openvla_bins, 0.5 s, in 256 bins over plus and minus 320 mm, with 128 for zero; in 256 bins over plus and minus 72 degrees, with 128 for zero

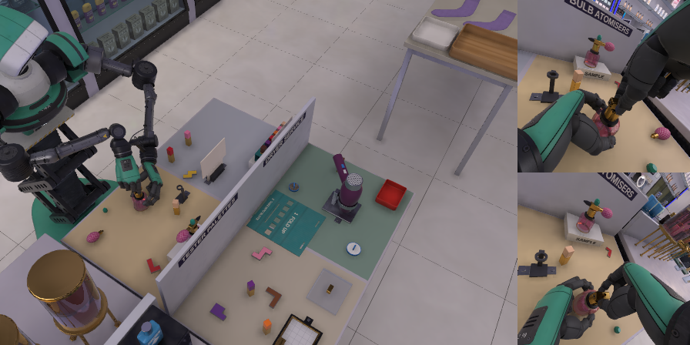R -431 58 1598, -3 64 77, 34 73 -60, 2, tips 9 35 123, 18 58 126, 7 45 63, -10 43 56, -22 42 51. L -435 94 1647, -49 87 -8, -83 -44 33, 50, tips 14 -15 124, 25 -79 126, 6 -81 126, -10 -43 56, -22 -42 51. Base. Camera 1397, 3 -63 -78

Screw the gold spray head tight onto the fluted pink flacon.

128 128 128 128 128 128 27 127 120 130 127 136 130 128 128 129 128 128 128 128 128 128 128 128 128 128 128 128 164 128 135 129 128 123 128 128 122 129 128 128 128 128 128 128 128 128 128
